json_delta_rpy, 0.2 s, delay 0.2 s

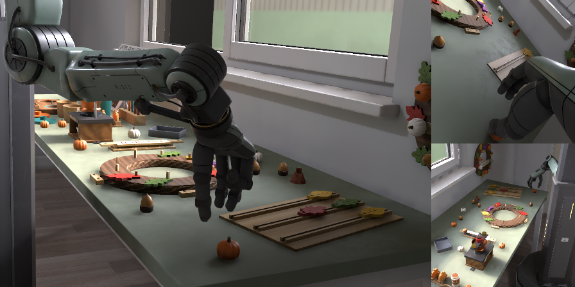R 425 158 80, -1 0 -100, -23 97 1, 52, tips 19 21 149, 30 92 150, 8 92 150, -13 48 79. Base. Camera 1035 -559 380, -64 74 -20, 75 66 5

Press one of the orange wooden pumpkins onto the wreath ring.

{"arm": {"position": {"x": 11.7, "y": -6.3, "z": -7.2}, "rotation": {"roll": 0.0, "pitch": 0.1, "yaw": -2.9}}}
